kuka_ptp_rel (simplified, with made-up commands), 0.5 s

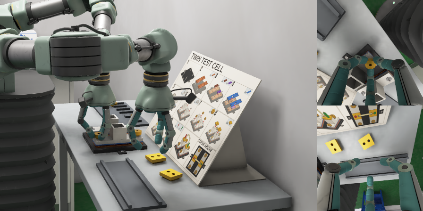R joints 113 69 -113 115 -116 103 -40, 411 -379 100, 0 1 -100, -61 -79 -1, 55, tips 0 -35 146, 31 17 147, -31 18 147. L joints 112 -12 -114 104 -93 69 -103, 330 -127 47, 0 0 -100, -98 20 0, 17, tips 0 16 145, 13 -7 145, -17 -8 146. Torso joints 332. Base. Camera 10 -1537 535, 32 91 -27, 95 -32 4

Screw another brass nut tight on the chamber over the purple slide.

R: PTP_REL {A1 0.03, A2 0.04, A3 0.00, A4 0.06, A5 -0.01, A6 0.02, A7 0.01}
R: GRIP(55.3)
L: PTP_REL {A1 0.06, A2 0.03, A3 0.04, A4 0.17, A5 -0.03, A6 -0.02, A7 0.14}
L: GRIP(26.2)
L: SET_thumb({thumb_x 2.0, thumb_y 26.9, thumb_z 13.5})
L: SET_index({index_x 30.9, index_y -16.7, index_z 19.3})
L: SET_middle({middle_x -39.3, middle_y -14.4, middle_z 25.5})
